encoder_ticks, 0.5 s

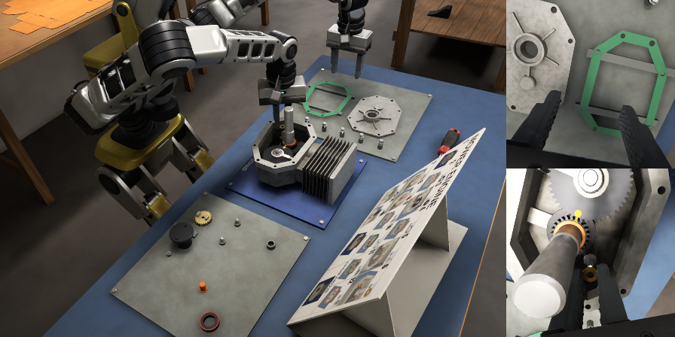R joints 128 -3 -118 90 -48 67 132, 377 65 934, 0 -1 -100, -85 -53 1, 14. L joints 129 57 -125 95 -70 88 -62, 447 331 955, -1 0 -100, -100 5 1, 60. Torso joints 314. Base. Camera 770 -687 1577, -40 61 -68, 87 49 -7
3505,2015,709,3070,1504,2815,3552,14,3520,2701,623,3133,1253,3047,1346,60,314,0,0,2048

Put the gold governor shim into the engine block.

3500,2015,704,3076,1498,2805,3555,12,3520,2701,623,3133,1253,3047,1346,60,314,0,0,2048
